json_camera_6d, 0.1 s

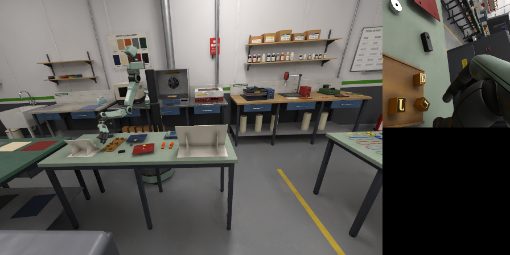R -832 135 1499, -22 97 -2, 73 15 -67, 16, tips 19 31 148, 20 82 150, 8 52 89, -13 48 79. Base. Camera 730, -6 -92 -38
{"arm": {"position": [-0.832, 0.135, 1.499], "rotation": [0.646, 0.164, 0.745, 0.730, 0.150, -0.667], "gripper": 0.016, "thumb": [0.019, 0.031, 0.148], "index": [0.020, 0.082, 0.150], "middle": [0.008, 0.052, 0.089], "ring": [-0.013, 0.048, 0.079]}, "base": [0.000, 0.000, 0.000]}

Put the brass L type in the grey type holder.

{"arm": {"position": [-0.826, 0.155, 1.499], "rotation": [0.606, 0.152, 0.781, 0.758, 0.188, -0.625], "gripper": 0.016, "thumb": [0.019, 0.031, 0.148], "index": [0.020, 0.080, 0.150], "middle": [0.008, 0.052, 0.089], "ring": [-0.013, 0.048, 0.079]}, "base": [0.000, 0.000, 0.000]}
